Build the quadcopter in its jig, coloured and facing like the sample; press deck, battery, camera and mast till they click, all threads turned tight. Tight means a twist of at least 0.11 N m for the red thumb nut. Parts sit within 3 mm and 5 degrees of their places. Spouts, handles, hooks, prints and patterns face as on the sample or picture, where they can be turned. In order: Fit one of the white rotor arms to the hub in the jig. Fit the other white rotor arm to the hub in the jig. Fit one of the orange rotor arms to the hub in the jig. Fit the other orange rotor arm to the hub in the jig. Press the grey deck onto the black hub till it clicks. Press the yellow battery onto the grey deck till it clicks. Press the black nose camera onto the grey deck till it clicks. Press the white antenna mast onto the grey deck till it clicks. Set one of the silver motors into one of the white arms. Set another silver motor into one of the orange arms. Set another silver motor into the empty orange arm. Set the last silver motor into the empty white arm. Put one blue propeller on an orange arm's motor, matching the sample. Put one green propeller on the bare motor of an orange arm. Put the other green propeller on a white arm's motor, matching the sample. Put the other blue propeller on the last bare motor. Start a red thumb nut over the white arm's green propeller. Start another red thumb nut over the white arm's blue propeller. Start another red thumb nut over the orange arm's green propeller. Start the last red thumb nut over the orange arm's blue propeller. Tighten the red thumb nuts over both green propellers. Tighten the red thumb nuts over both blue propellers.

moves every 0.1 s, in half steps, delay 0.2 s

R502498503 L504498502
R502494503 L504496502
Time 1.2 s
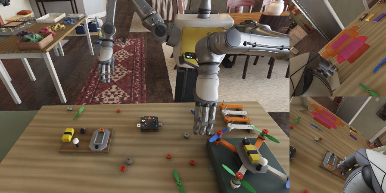C537 R446625461500600500483500401104t509490633i525612635m507613635r489613631e461519551 L540610358500600500517500599104t509510633i525388635m506387635r489387631e631566395

R501486502e497490495 L502488503e497490500
R503476500e494478495 L501476502e497478500
R504466502e494466495 L501464502e497468500
R502456503e498460497 L502456503e497462500
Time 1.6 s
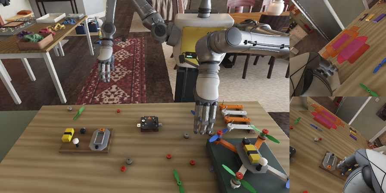C537 R446623461500600500483500401104t509490633i525612635m507613635r489613631e461518552 L540609358500600500517500599104t509510633i525388635m506387635r489387631e631565395

R502446503e505454497 L504448502e497456500
R502448503e505454497 L504448502e497456500
R504456502e497458495 L504454502e497460500
R503458500e494460495 L502458503e497462500
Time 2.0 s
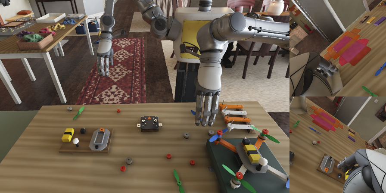C537 R446612461500600500483500401104t509490633i525612635m507613635r489613631e462506552 L540598358500600500516500599104t509510633i525388635m506387635r489387631e631553395

R501458502e494460495 L501458502e497460500
R501456502e495458496 L501456502e497458500
R504454502e495458496 L502454503e497458500
R504454502e497458495 L504456502e497460500
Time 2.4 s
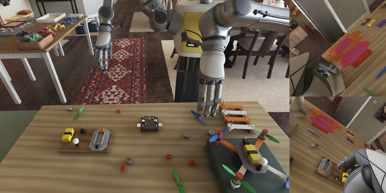C537 R446603461500600500483500401104t509490633i525612635m507613635r489613631e462497552 L540588358500600500517500599104t509510633i525388635m506387635r489387631e631544395

R502458503e494460495 L504458502e497462500
R502456503e495458493 L504456502e497460500
R501456502e495458493 L502456503e497458500
R503458500e494460495 L502458503e497460500
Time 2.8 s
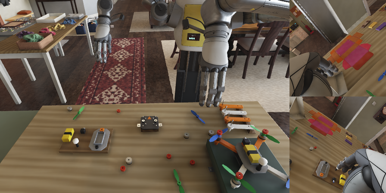C537 R446595461500600500483500401104t509490633i525612635m507613635r489613631e462490552 L540580358500600500516500599104t509510633i525388635m506387635r489387631e631537395

R504458502e495460496 L504456502e497462500
R502458503e495460496 L503458500e497462500
R502458503e494460495 L504458502e497460500
R504456502e494460495 L502458503e497460500
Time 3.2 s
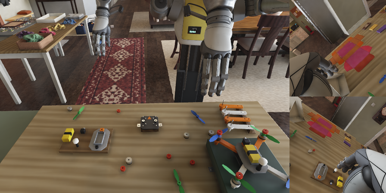C537 R446585461500600500483500401104t509490633i525612635m507613635r489613631e462479552 L540570358500600500517500599104t509510633i525388635m506387635r489387631e631526395

R504460502e491462494 L502460503e497462500
R502470503e485468493 L502470503e497468500
R502482503e488480494 L504482502e497482500
hold
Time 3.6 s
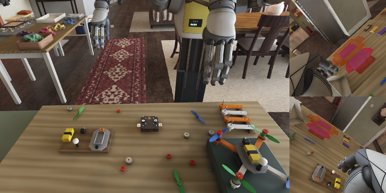C537 R446577461500600500483500401104t509490633i525612635m507613635r489613631e461471552 L540562358500600500517500599104t509510633i525388635m506387635r489387631e631518395

hold
hold
hold
hold
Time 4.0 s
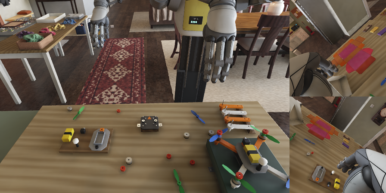C537 R446577461500600500483500401104t509490633i525612635m507613635r489613631e461470552 L540562358500600500517500599104t509510633i525388635m506387635r489387631e631517395

B501499499
B506491492
L501498502 B515479482
B523467472
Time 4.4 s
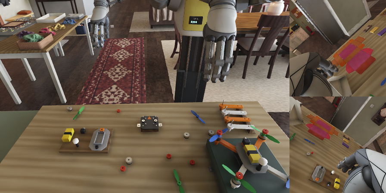C537 R445576462500600500483500402104t509490633i525612635m507613635r489613631e459470552 L538561358500600500517500598104t509510633i525388635m506387635r489387631e629517394

B528459464
B531453460
B532453460
B529457463
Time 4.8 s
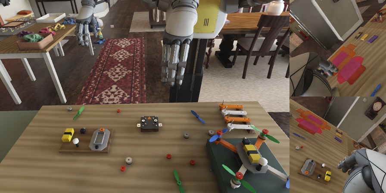C537 R420577467500600501473501404104t509490633i525612635m507613635r489613631e444470555 L502562354500600501527499596104t509510633i525388635m506387635r489387631e596517381

B523466469
B516477479
B507490491
hold
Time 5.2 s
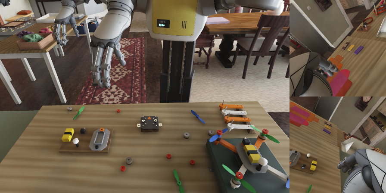C537 R398577475501600500464500407104t509490633i525612635m507613635r489613631e432470561 L469562355501600500536500593104t509510633i525388635m506387635r489387631e568517373

hold
hold
hold
hold
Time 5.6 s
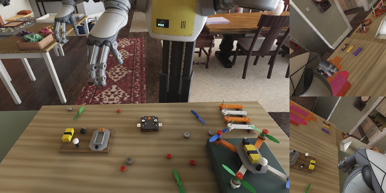C537 R400576475500600500464500407104t509490633i525612635m507613635r489613631e432470561 L471561355500600500536500593104t509510633i525388635m506387635r489387631e567517372

hold
hold
hold
R508496501
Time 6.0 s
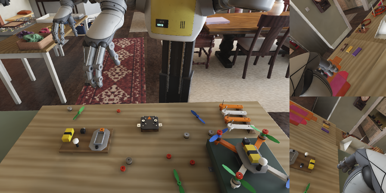C537 R397577475501600500464501407104t509490633i525612635m507613635r489613631e431470561 L468562355501600500536500593104t509510633i525388635m506387635r489387631e566517373

R504498502 L504498502r500501500
Lr499519501
Lr499551488
Li501500500r500566456
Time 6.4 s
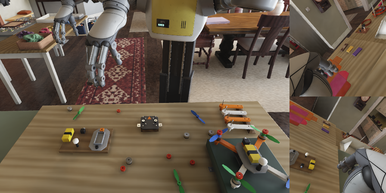C537 R398577475500600500464500407104t509490633i525612635m507613635r489613631e431470561 L469562355500600500536500593104t509510633i525388635m506387635r488392632e566517373

Lr501547446
Lr502518459
Lr501502483
Lr501501493
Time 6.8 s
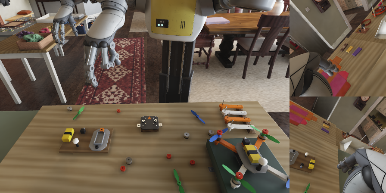C537 R398577475500600500464500407104t509490633i525612635m507613635r489613631e431470561 L469562355500600500536500593104t509510633i526388635m506387635r489457580e566517373

Lr500499495
L502500503
L504504509504502502500
L507510517511504505500e508508497
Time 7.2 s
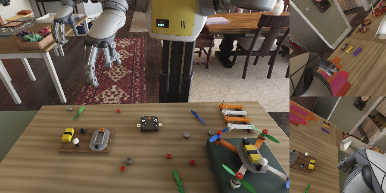C537 R398577475500600500464500407104t509490633i525612635m507613635r489613631e431470561 L469562355500600500536500593104t509510633i526388635m506387635r489457572e566517373

L507516524516508506500e512506496
L509520533521510509500e523512494
L509524545528510512500e529520492
L509526555535510515500e531520493
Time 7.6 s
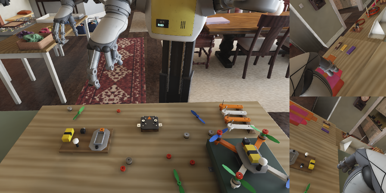C537 R398577475500600500464500407104t509490633i525612635m507613635r489613631e431470561 L470566360496599511541491591104t509510633i526388635m506387635r489457572e570519372

L512522562540510518500e543524492
L515516570545510522500e550530492
L517506573552506525500e556532493
L519494572557502529500e560532495
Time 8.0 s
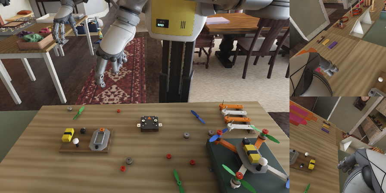C537 R398577475500600500464500407104t509490633i525612635m507613635r489613631e431470561 L471570375486591539550473582104t509510633i526388635m506387635r489457572e579523370

L519482569562496532500e567530497
L520470559566490534500e569532501
Re496500498 L523456543571482535500e574538504
L524446520573472534500e578540506
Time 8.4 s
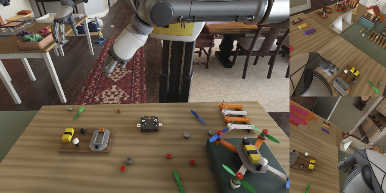C537 R398577475500600500464500407104t509490633i525612635m507613635r489613631e431470561 L473567389470566569556454569104t509510633i526388635m507387635r489457572e589527369

L526444492576462532500e579538511
L528450460578454531500e583538517
L537464428577444526500e584538522
L546486399576436518500e582532526
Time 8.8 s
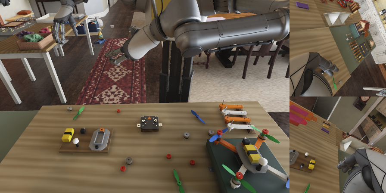C537 R398577475500600500464500407104t509490633i525612635m507613635r489613631e431470561 L476554391442514580556435552104t509510633i526388635m507387635r489457572e605533371

L561518379577430509500e582524530
L581554365577422502500e584526536
L603594364575418492500e584520539
L625628378574420480500
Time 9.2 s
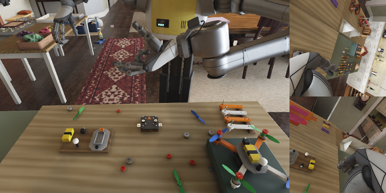C537 R398577475500600500464500407104t509490633i525612635m507613635r489613631e431470561 L488555363409469529539413531104t509510633i526388635m507387635r489457572e628540378

L647662404574422470500e573508544
L666680437572422464500e568502545
L684696481572428457500e565498547
L694690522572434452500e555492544
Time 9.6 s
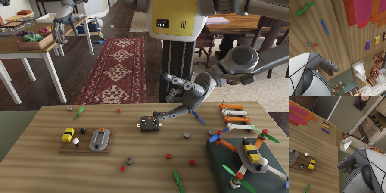C537 R398577475500600500464500407104t509490633i525612635m507613635r489613631e431470561 L518588338408491462512401494104t509510633i526388635m506387635r489457572e644541388

L701680567571442448500e550486543
L697660603570450446500e547482543
L688634635569456449500e540484540
L671604653568462450500e536484538
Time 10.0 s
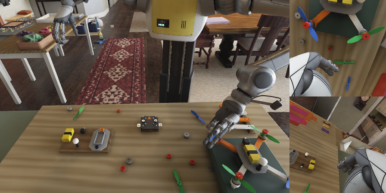C537 R399577475500600500464500407104t509490633i525612635m507613635r489613631e431470560 L562629349438547437491416446104t509510633i526388635m506387635r489457572e657539399

L657574664565470454500e530480533
L638548665563476458500e523484530
L617526660558478461500
L595508646551482469500
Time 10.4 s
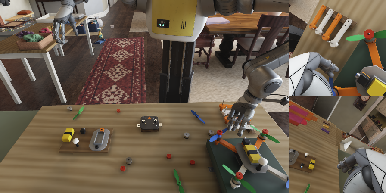C537 R399576475500600500464500407104t509490633i525612635m507613635r489613631e431470560 L597648384473587459486454412104t509510633i526388635m506389635r489457572e664535407

L578494628545486473500
L560488607538490478500
L544484584532492483500
L532486563524494488500
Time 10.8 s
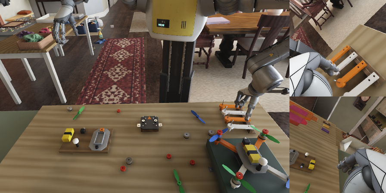C537 R399576475500600500464500407104t509490633i525612635m507613635r489613631e431470560 L614648410492599485490484402104t509510633i526387635m506387635r489457572e667532412

L519490541515498494500
L508494519508500497500
hold
hold
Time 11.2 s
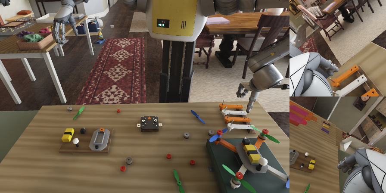C537 R399577475500600500464500407104t509490633i525612635m507613635r489613631e430470560 L620646422500600500492500400104t509510633i526388635m506387635r489457572e669531414

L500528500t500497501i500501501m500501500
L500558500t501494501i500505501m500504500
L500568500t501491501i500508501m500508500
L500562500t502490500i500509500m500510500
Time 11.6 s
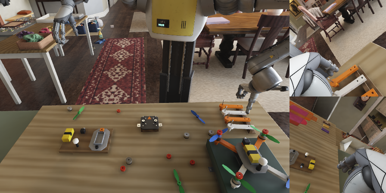C537 R398577475500600500464500407104t509490633i525612635m507613635r489613631e431470560 L620652422500600500492500400102t509507634i526390636m506389635r489457572e667536411

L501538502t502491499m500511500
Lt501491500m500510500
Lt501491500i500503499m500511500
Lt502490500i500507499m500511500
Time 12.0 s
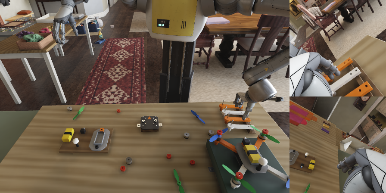C537 R399576475500600500464500407104t509490633i525612635m507613635r489613631e431470560 L620661422500600501492501400078t511495634i526400636m506402635r489457572e666543409

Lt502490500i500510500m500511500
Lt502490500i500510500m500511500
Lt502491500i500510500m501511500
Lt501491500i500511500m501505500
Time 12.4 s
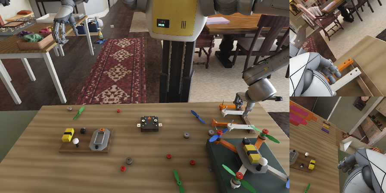C537 R399577475500600500464500407104t509490633i525612635m507613635r489613631e431470560 L620661422500600500492500400054t513483634i526410636m506416635r489457572e666542409

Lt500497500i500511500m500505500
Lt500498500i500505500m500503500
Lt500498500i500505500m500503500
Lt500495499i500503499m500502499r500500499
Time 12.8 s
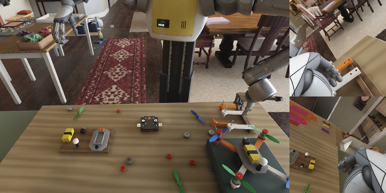C537 R399577475500600500464500407104t509490633i525612635m507613635r489613631e431470560 L620661422500600500492500400037t514476634i526422636m507424635r489457572e666542409

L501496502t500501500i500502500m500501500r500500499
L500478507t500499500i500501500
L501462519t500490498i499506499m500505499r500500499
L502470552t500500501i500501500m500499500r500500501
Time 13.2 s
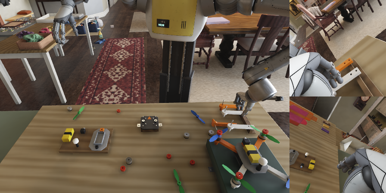C537 R399577475500600500464500407104t509490633i525612635m507613635r489613631e431470560 L620659422500600500492500400033t514475634i526425635m507425635r489457571e666541410

L505492580497500500500t500501500i500499500m500499500r500500501
L504518568t499505501
L503534539
L502526516
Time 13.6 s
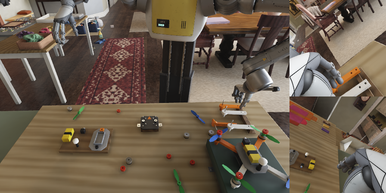C537 R399576475500600500464500407104t509490633i525612635m507613635r489613631e431470560 L620657435500600499492499400031t515473634i525426635m507425635r489457571e669540415

hold
hold
hold
hold
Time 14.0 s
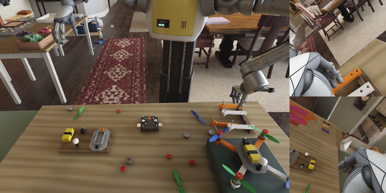C537 R398577475500600500464501407104t509490633i525612635m507613635r489613631e430470560 L621661436500600499492499400032t515473634i525425635m507425635r489457571e669543414

hold
hold
L501498502
hold
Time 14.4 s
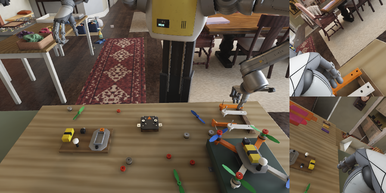C537 R399576475500600500464500407104t509490633i525612635m507613635r489613631e430470560 L621660437500600499492499400032t515473634i525425635m507425635r489457571e669543414

hold
hold
L501516502
L501534502
L501548502501500502500
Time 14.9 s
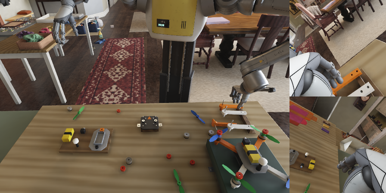C537 R399577475500600500464500407104t509490633i525612635m507613635r489613631e430470560 L621661436500600499492499400032t515473634i525425635m507425635r489457571e669544414

L501552502
L501546502
L501534502
L500516503
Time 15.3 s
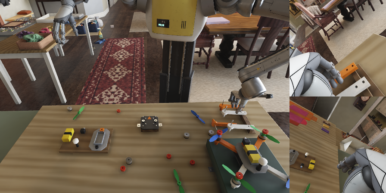C537 R399577475500600500464500407104t509490633i525612635m507613635r489613631e430470560 L621671436500600500492500400032t515473634i525425635m507425635r489457571e667552413

L500504503
hold
hold
Lt500498500i500501500m500501500
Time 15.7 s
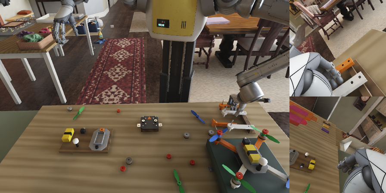C537 R399577475500600500464500407104t509490633i525612635m507613635r489613631e431470560 L621675436500600500492500400032t515473634i525425635m507425635r489457571e666554412

Lt501495500i500504500m500504500
Lt501495500
Lt501495500i500504500m500504500
Lt501496500i500504500m500504500
Li500504500m500504500
Lt501497500i500504500m500504500
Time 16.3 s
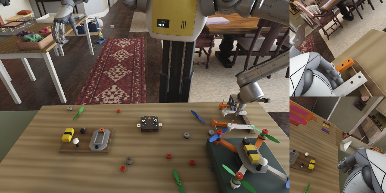C537 R399577475500600500464500407104t509490633i525612635m507613635r489613631e430470560 L621675436500600500492500400022t516468634i525430635m507430635r489457571e666554412

Lt500501500i500505500m500505500
Lt500497499i500501499m500501499
Lt501488497i499504499m499504498r500500498
Lt502479493i499506497m499506496r500500497
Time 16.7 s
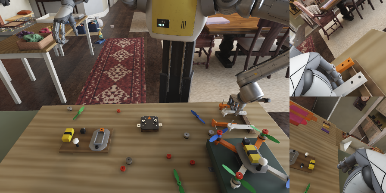C537 R399577475500600500464500407104t509490633i525612635m507613635r489613631e430470560 L621675436500600500492500400018t516468634i526434636m507434636r489457571e666554412

Lt502479493i499509497m499509496r500500497
Lt502480493i499511496m500510496r500500497
Lt501481494i498511497r500500497e509508516
Lt501481494r500500497e521518537
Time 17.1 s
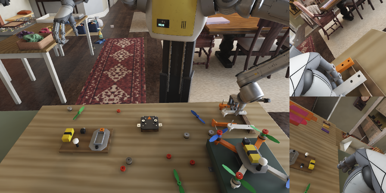C537 R399577475500600500464500407104t509490633i525612635m507613635r489613631e430470560 L621675436500600500492500400015t516464634i526433635m506433635r489457568e666554412

Lt501481493r500500497e525522546
Lt501480493r500499497e522528548
Lt501480493r500499497e520528549
Lt501480493r500499497e518530551
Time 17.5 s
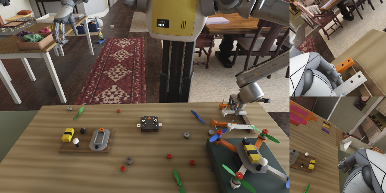C537 R399576475500600500464500407104t509490633i525612635m507613635r489613631e430470560 L621675436500600500492500400015t516464634i525434635m507434635r489456565e671559421

Lt501480493r500499498e518530553
Lt501480493e514538558
Lt501481493r500498499e513538560
Lt501481493e509542562
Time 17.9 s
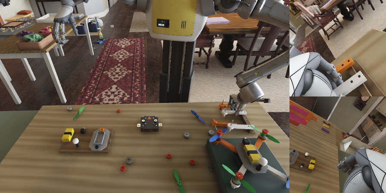C537 R398577475500600500464501407104t509490633i525612635m507613635r489613631e430470560 L621675436500600500492500400015t516464634i525434635m507434635r489455561e674566433

Lt501481493e506546567
Lt501481493e501550570
Lt501481493e494556575
Lt501481493e486560578
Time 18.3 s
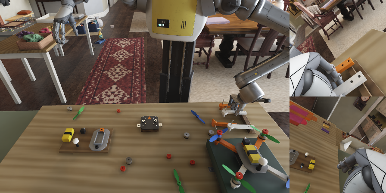C537 R399576475500600500464500407104t509490633i525612635m507613635r489613631e430470560 L621675436499600500492500400015t516464634i525434635m507434635r489453560e676575447

L500494503499500498500t501481493e486550566
L500472503t501481493e500508527
L500444500t501481493e515470497
L499412498t501481493e527442486
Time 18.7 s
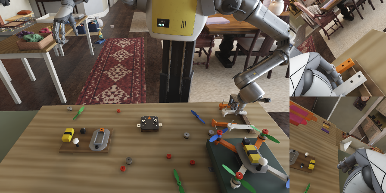C537 R399577475500600500464500407104t509490633i525612635m507613635r489613631e430470560 L621673437499600500493500400015t516464634i525434635m507434635r489453560e674583459

L489394498500498500500t501481493e525438480
L461402493500492500500t501481493
L430422488503486500500t501481493e483532483
L403456480503482500500t501481493e460572464
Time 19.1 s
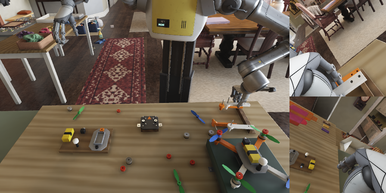C537 R399577475500600500464500407104t509490633i525612635m507613635r489613631e430470560 L619654436500600499493499400015t516464633i525434635m507434635r489453560e679572456

L385488476501480502500t500481493e452562424
L377504471501478502500t500481494e439564416
L376506470501476502500t500481494
L374508474501476502500t500481494e419578440
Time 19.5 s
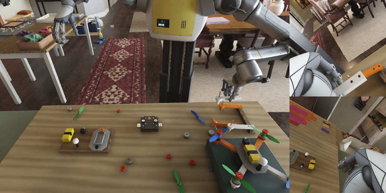C537 R399577475500600500464500407104t509490633i525612635m507613635r489613631e430470560 L601647433500600499505499400015t516464633i525434635m507434635r489453560e672583448

L375506475500478503500t500481493e420558431
L378506476500478503500t500480493e416554439
L378508476500478503500t500480493
L375508475500476503500t500481493
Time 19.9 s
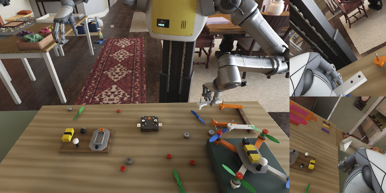C537 R398577475500600500464500407104t509490633i525612635m507613635r489613631e430470560 L572648425501600500524500403015t516465634i525434635m507434635r489453560e651601430

L377508474500476503500t500481493
L377508474500478503500t500481493e396546473
L377508474498478501500t500481493e395542479
L377510474498476501500t500481493e393534480
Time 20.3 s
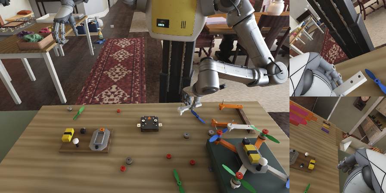C537 R398577475500600500464500407104t509490633i525612635m507613635r489613631e430470560 L545651419501600500540500408015t516465634i525434635m507434635r489453560e629612422

L377508474497476502500t500481493e397524482
L377508474498478504500t500481493e395518483
L380508475498478504500t500481493e398512486
L378510476498478501500t500481494e397508489
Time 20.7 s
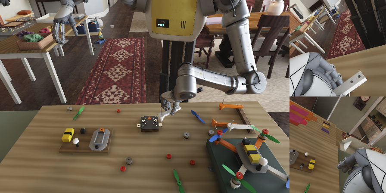C537 R398577475500600500464500407104t509490633i525612635m507613635r489613631e430470560 L519653414501600500555499416015t516465634i525434635m507434635r489453560e606618418

L381516476498478501500t500481494
L397538479497480502500t500481494
L418560484498484504500t500481493e438496499
L455568492498492504500t500481493e471492491
